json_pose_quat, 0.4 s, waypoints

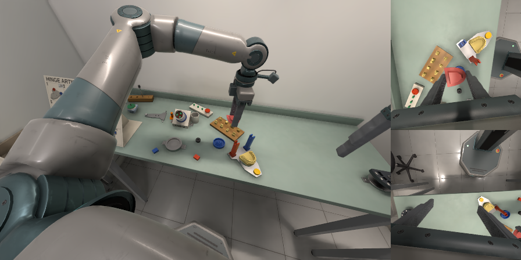R 440 -282 298, 0 0 -100, 0 100 0, 128. L 585 64 178, 1 1 -100, -93 -36 -1, 57. Base. Head 25 47. Camera 127 33 562, 62 29 -73, 43 -90 0
{"right": {"position": [0.440, -0.282, 0.298], "rotation": [0.001, 0.000, -1.000, 0.000], "gripper": 0.128}, "left": {"position": [0.585, 0.064, 0.178], "rotation": [0.005, -0.825, 0.566, -0.001], "gripper": 0.057}, "base": [0.000, 0.000, 0.000], "head": [0.442, 0.817]}

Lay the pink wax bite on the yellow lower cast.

{"right": {"position": [0.440, -0.282, 0.299], "rotation": [0.001, 0.000, -1.000, -0.001]}, "left": {"position": [0.526, -0.035, 0.147], "rotation": [0.001, -0.916, 0.402, -0.001], "gripper": 0.054}}
